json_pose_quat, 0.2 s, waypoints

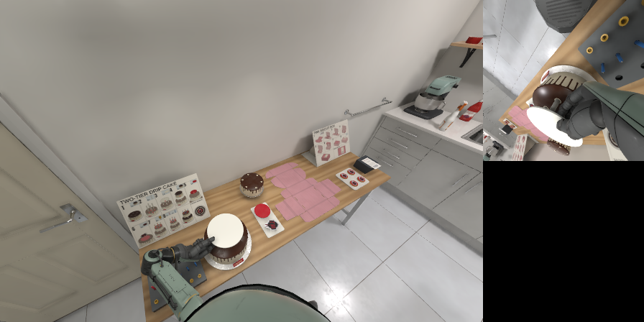R 436 239 949, 77 -63 9, 5 -8 -100, 0, tips 21 53 147, 30 72 149, 9 71 149, -14 52 67. Base. Head 13 42. Camera 112 19 1791, 72 17 -67, 22 -97 0
{"arm": {"position": [0.436, 0.239, 0.949], "rotation": [0.306, -0.302, 0.605, -0.670], "gripper": 0.000, "thumb": [0.021, 0.053, 0.147], "index": [0.030, 0.072, 0.149], "middle": [0.009, 0.071, 0.149], "ring": [-0.014, 0.052, 0.067]}, "base": [0.000, 0.000, 0.000], "head": [0.224, 0.734]}

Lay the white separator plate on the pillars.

{"arm": {"position": [0.436, 0.239, 0.947], "rotation": [0.306, -0.301, 0.605, -0.671], "thumb": [0.022, 0.075, 0.137], "index": [0.029, 0.062, 0.146], "middle": [0.008, 0.060, 0.144]}, "head": [0.223, 0.734]}
